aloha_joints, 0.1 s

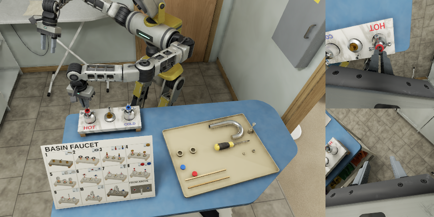R joints 139 64 -124 102 -78 70 20, 498 -318 297, 46 12 -88, 24 -97 0, 52. L joints 95 2 -90 47 -87 94 69, 564 23 174, 0 0 -100, 41 -91 0, 7. Torso joints 432. Base. Camera 922 748 1040, -52 -38 -76, -63 77 5
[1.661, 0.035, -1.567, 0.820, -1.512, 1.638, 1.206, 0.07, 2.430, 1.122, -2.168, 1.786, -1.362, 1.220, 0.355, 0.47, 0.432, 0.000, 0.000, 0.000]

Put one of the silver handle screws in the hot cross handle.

[1.643, 0.038, -1.574, 0.826, -1.520, 1.621, 1.207, 0.00, 2.430, 1.123, -2.168, 1.787, -1.362, 1.221, 0.355, 0.47, 0.432, 0.000, 0.000, 0.000]
